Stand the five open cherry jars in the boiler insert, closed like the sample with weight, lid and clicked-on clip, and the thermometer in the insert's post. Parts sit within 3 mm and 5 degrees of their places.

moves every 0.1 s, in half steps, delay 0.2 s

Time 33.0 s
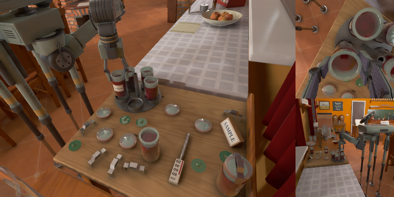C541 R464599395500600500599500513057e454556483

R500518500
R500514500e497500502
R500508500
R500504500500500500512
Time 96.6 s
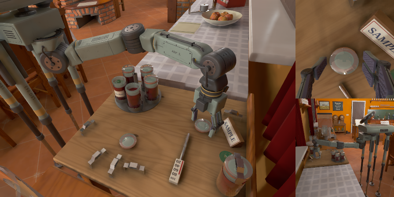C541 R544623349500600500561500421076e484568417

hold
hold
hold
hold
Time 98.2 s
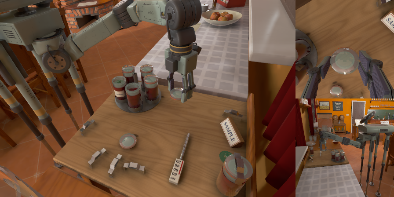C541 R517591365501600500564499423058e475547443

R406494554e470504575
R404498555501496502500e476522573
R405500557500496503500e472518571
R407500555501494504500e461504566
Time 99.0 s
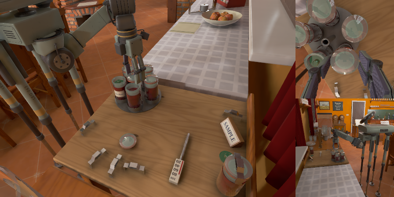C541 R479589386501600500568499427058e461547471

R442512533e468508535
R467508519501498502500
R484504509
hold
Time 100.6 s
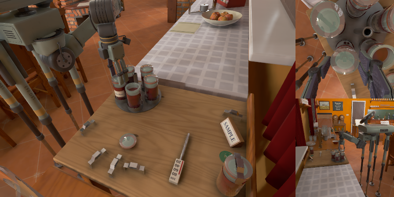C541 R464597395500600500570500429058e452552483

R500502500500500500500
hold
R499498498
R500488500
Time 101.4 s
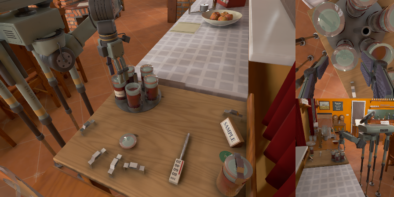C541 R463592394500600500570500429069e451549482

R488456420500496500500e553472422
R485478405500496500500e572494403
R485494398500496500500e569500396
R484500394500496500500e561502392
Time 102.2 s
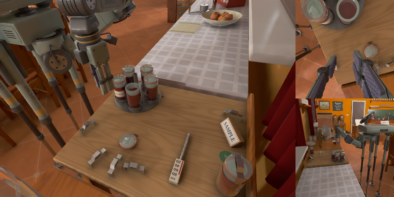C541 R458584356500600501574501433036e472543443

R489564418e524526422
R489570422497496500500
R488570423
R489572425499498498500
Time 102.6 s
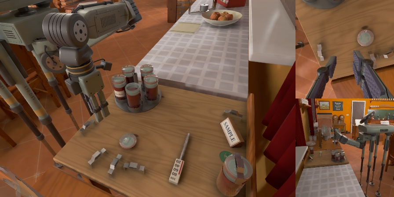C541 R455596338500600500576501435036e478548424

R491568428499498498500e504522429
R493552444497498500500e500516448
R495534462497498500500
R499518481
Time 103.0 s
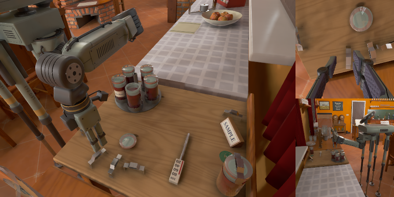C541 R453610323500600501577500436036e479553409

hold
hold
hold
R500512500500500500490
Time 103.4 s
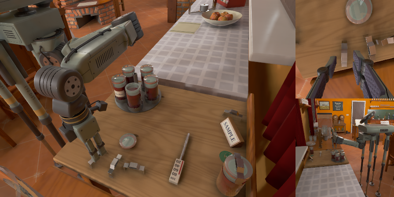C541 R452612320500600500577500437036e479554407

R500520500
R498524501500502500500
R498520501
R501514502
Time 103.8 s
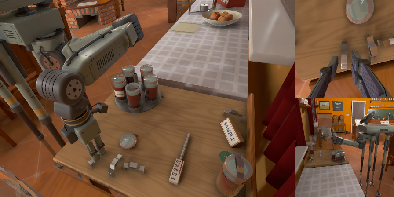C541 R452615320500600500577500437025e480555406

R503510500
R500504500
hold
R500500500500500500474
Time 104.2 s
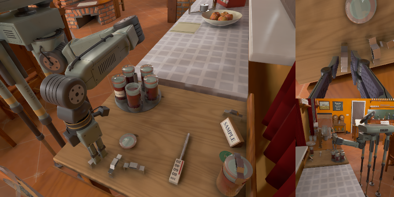C541 R452618321500600500577500436026e480557407

R500500500
hold
hold
hold
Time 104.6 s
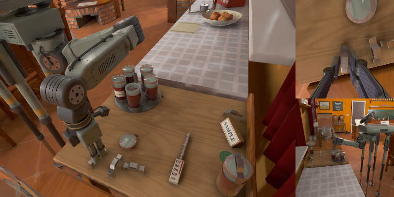C541 R452618321500600500577500436014e480557407

hold
R500498500
R500488500
R501474504e495482506
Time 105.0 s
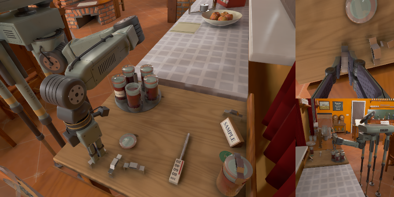C541 R452618321500600500577500436013e480557407

R504450519e493472522
R507430534e493466539
R509424555501498502500e495468555
R511428568e494472568
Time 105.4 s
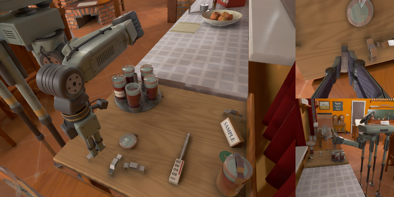C541 R453608324501600499577499436013e479552411

R511430575e491476575
R512430580e488480574
R513434578e487484572
R514438583e483486578
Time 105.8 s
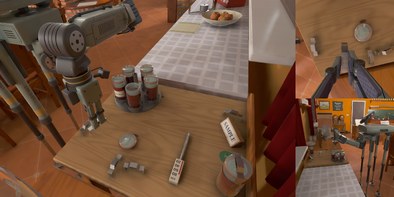C541 R455592340500600499577499437013e477547427

R513452588503498500500
R515466595
R517482598500498500500e481520591
R517494605e474528599
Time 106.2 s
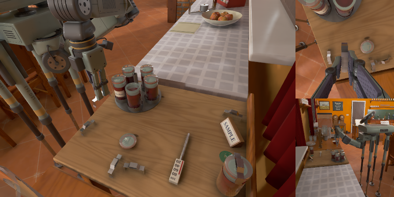C541 R458582359500600500578500437013e474546444

R517500605e467528599
R516504603503498500500e449512602
R516514596e443510596
R514524586e435506589
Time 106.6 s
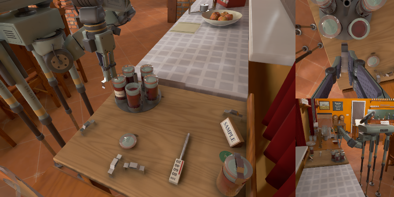C541 R462581381500600499579499438013e466551466

R511524561e449506563
R505518535e472508534
R501510516
hold
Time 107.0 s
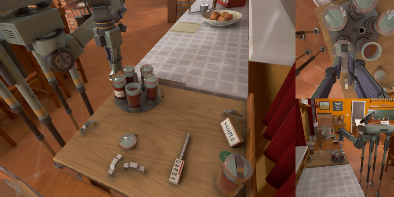C541 R464585395500600500579499438013e456553480

hold
hold
R501514502
R501528502e488498511
R501530502e482490513
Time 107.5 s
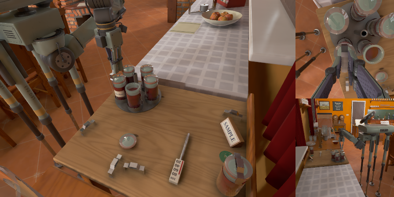C541 R464586395500600500579500438013e456554481

R498526501e482488510
R500520500e492496506
R500514500e498502504
R500512500e501504502
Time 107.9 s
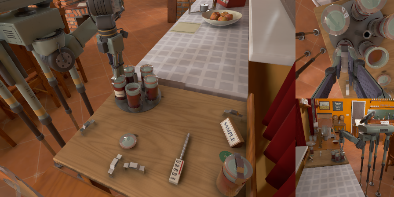C541 R464592396500600500579500439013e453553483

R500514500
R500520500
R500524500
hold
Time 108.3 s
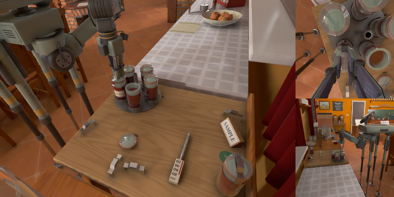C541 R464594395501600499579499439013e453553483

hold
R500522500
hold
R500520500
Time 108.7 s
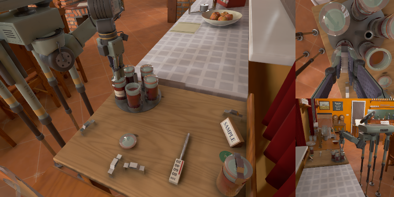C541 R464594395501600499579499439013e453553483

R500512500
R500504500501500504513
hold
R500502500
R500500500500500500500
hold
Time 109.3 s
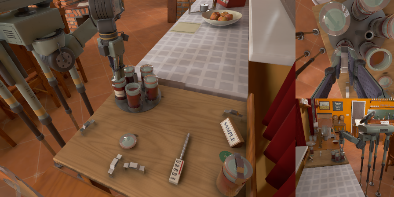C541 R464594396500600500579500439019e453554483

hold
R500500500
R500490500
R498478497
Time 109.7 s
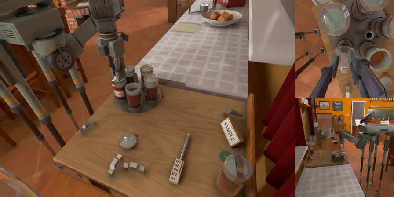C541 R464594396500600500579500439026e453554483

R491460487e499470484
R482448471500498500510e502456472
R468458451e512450455
R456480433500498500500e526456443
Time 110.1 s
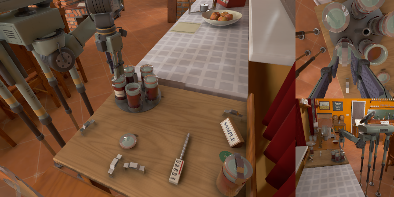C541 R462586393500600500579500439027e453548480

R453512426e548486432
R453538426500498500500e567516424
R453554430498496501500e564524424
R456562433e560530422
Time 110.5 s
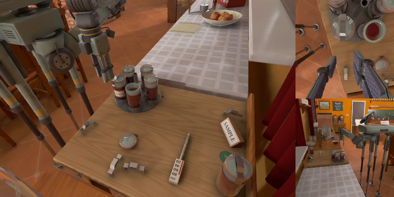C541 R452587377500600500580500440036e462544465

R457566435498498501500e555532418
R458568437e545524417
R459568438500498500500e545534410
R461562442e536530416
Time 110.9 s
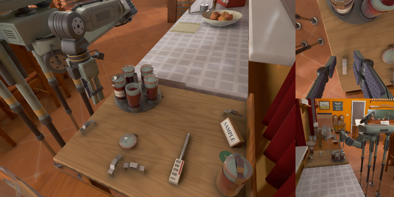C541 R443601363500600500581500442036e474549447

R471546455498498501500e520516437
R480530472
R491514487
hold
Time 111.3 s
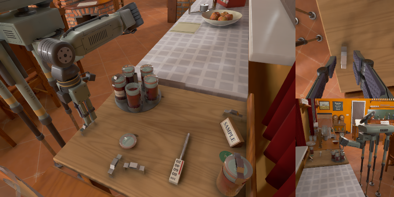C541 R436612353500600501582501443036e479553433

hold
hold
R497510500499502498490
R497520500499504498500
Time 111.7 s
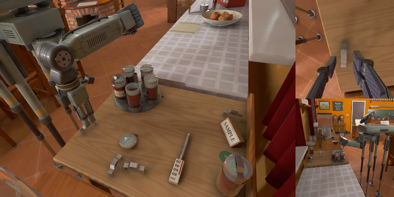C541 R436612353500600500582500443036e479553432

R497522500
R499520498
R500514500
R500510500
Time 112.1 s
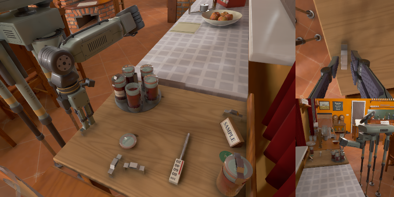C541 R435617353500600500581500441026e480555431

hold
hold
R500500500500500500474
hold
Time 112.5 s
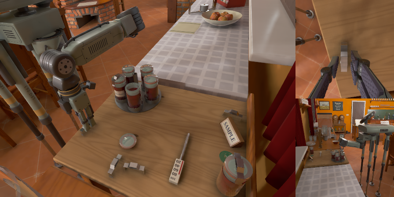C541 R435618353500600500581500441026e480556431

hold
hold
hold
hold
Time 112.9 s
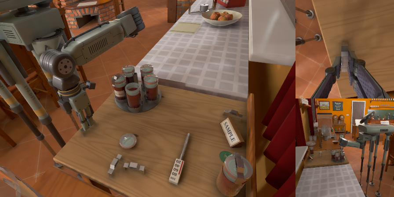C541 R435618353500600500581500441013e480556431

hold
hold
R500496500
R501486502
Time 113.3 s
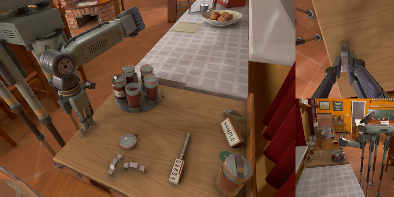C541 R435618353500600500581500441013e480556431

R503470505
R511444519500502500500e488482528
R522424536500504500500e483482553
R533416555501504502500e480490573
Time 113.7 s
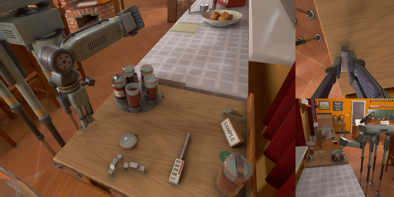C541 R436611354500600500581499441013e479554434

R540420567501504502500
R544422574501506502500
R546424576502506499500
R547428577502506499500e461490576
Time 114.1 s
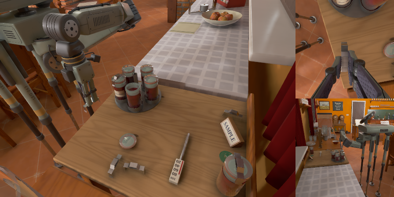C541 R444594368500600499579500438013e475554451

R547434577503506500500e445474582
R551444584503506500500e434474590
R556462590502506499500e428486589
R559482595502506499500e418488592
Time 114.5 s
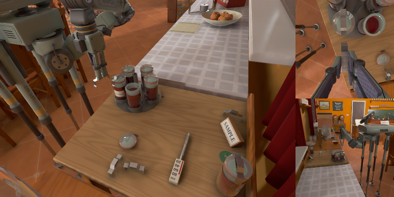C541 R454580384500600499576500435013e464551469

R559500598502508499500e407488587
R554524591502508499500e416502576
R551540584502506499500e424508563
R540540565502504499500e449516543
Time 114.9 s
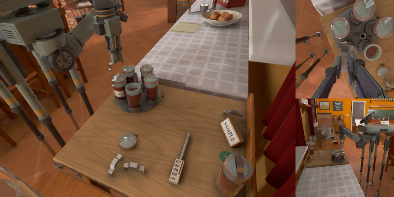C541 R467579405500600499572500431013e446550487

R525530539e476520524
R511518519500502500500e492516513
R503506505
hold
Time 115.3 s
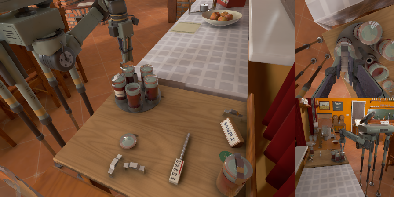C541 R473586415500600499571500429013e439554494

hold
R499514498
R499528498e489498505
R500530500e481486504
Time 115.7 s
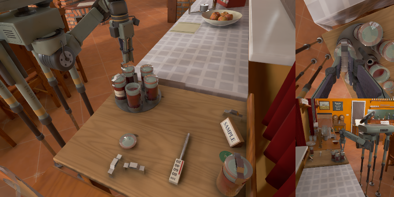C541 R473587415500600500570500429013e439555494

R500524500e483488504
R500520500e491494501
R500514500
R500512500
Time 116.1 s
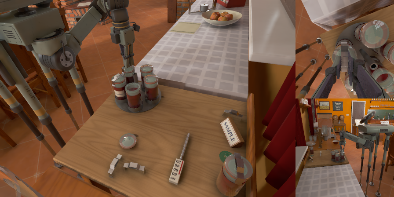C541 R473593414500600500570500429013e436553495

R500516500
R500520500
R500524500
hold
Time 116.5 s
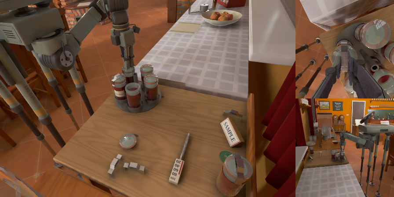C541 R473594414501600499571499429013e436553495

hold
R500514500
R500504500503500500513
R500502500
hold
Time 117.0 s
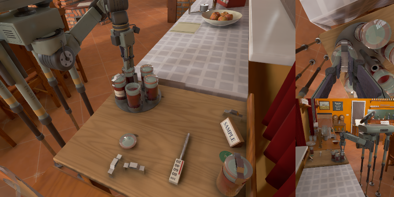C541 R473594414500600499571499429013e436554495

hold
hold
hold
R500494500
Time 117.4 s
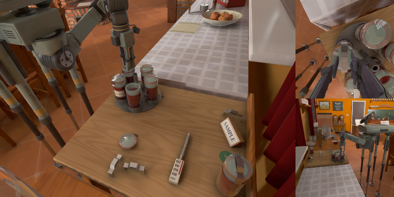C541 R473594414500600500571500429026e437553495

R501466502e497482495
R501442502e495470489
R500454500
hold
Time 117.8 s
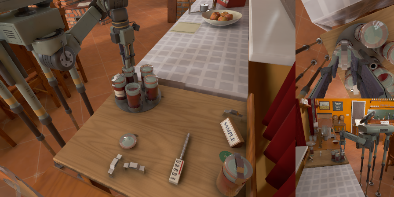C541 R473587415500600500571500429026e436550494

hold
R500500500
hold
B503496500
B508488500
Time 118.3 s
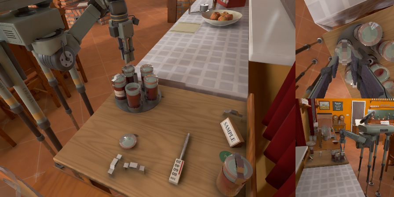C541 R473585414500600500571500429026e436549493

B514478500
B519471500
B523466500
B525464500
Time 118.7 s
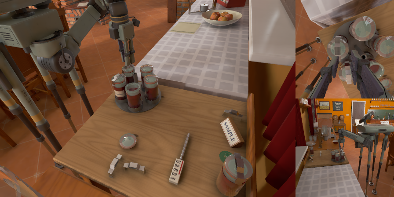C541 R474585405500600500571500429026e437549484

B526463500
B525464500
B521469500
B516476500
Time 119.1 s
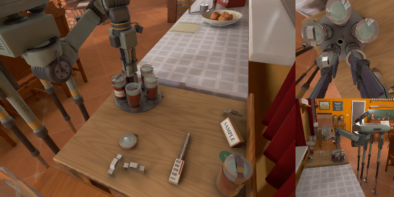C541 R478585386500600500571500429026e441549465

B511483500
B506492500
hold
hold
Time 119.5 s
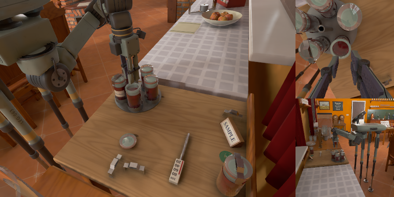C541 R480585376500600500571500429026e443549455

hold
hold
R512500489500498500514
R528500478500496500500
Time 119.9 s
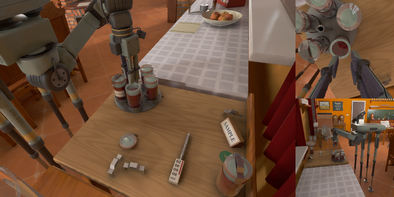C541 R480585377500600500571500429026e443549456

R552500459500492500500e544480462
R570500443500490500500e557474445
R582500433500488500500e567474431
R584500429500486500500
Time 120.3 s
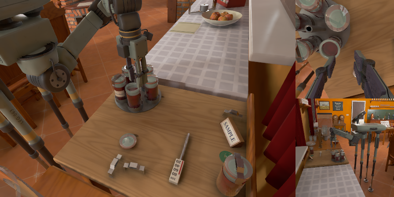C541 R490585369500600500574500433040e452545448

R590500427499486498500e583512423
R589502428500486497500
R590502427500486497500
R588502426499488498500
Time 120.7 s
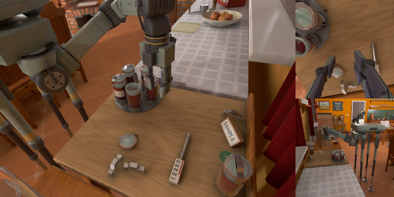C541 R509585354499600500581501441040e468546431

R587514429499488498500e548506415
R582532433500488497500e542512417
R577550436500488497500e538524425
R574566441499488498500e537536430
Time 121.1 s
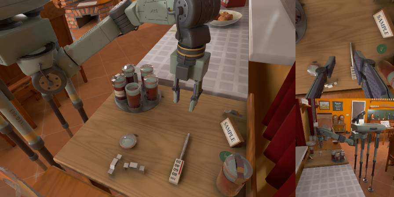C541 R527588339499600501586501449040e480547412

R570574443498490497500e535542432
R569578445498490497500e531544429
R567576446499490498500
R564572448499490498500
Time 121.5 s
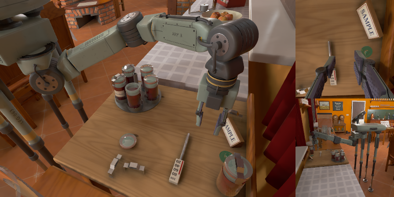C541 R542603327499600500590501456040e487556396

R549558458500492497500
R532540473
R516520489
hold
